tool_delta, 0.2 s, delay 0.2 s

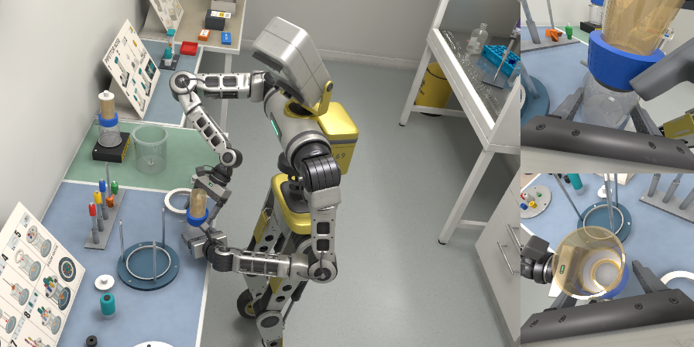R -64 1130 1152, -43 79 -45, -72 0 69, 86. L -63 1212 1147, -44 36 82, 88 0 47, 79. Base. Camera 2048, 8 63 77, 99 -12 0

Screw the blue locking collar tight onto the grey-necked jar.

R500500500546500443500 L499500500500499500492 B500500500
